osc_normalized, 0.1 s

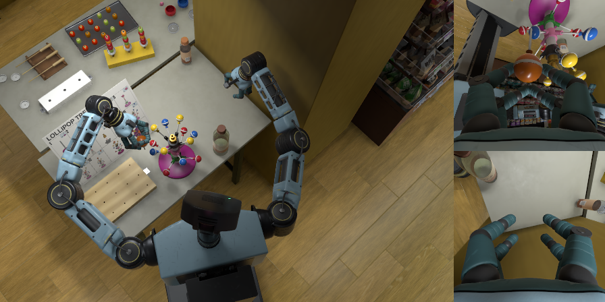R 641 -236 271, 17 22 -96, 90 36 24, 40, tips 18 -28 131, 19 28 131, -19 27 131, -19 -28 131. L 478 138 325, -33 -51 -80, 85 -52 -2, 34, tips 18 23 130, 19 -27 131, -19 -5 124, -19 5 124. Base. Camera -233 55 1897, 36 -11 -93, -24 -97 3

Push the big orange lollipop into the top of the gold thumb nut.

[0.000, 0.000, 0.000, 0.000, 0.000, 0.000, 0.28, 0.000, 0.000, 0.000, 0.000, 0.000, 0.000, 0.000, 0.000, 0.000, 0.000, 0.000, 0.000, 0.018, -0.130, 0.077, 0.000, 0.000, 0.000, 0.65, 0.005, 0.006, 0.008, -0.006, -0.001, -0.009, 0.000, 0.000, 0.000, 0.000, 0.000, 0.000, 0.000, 0.000, 0.000]
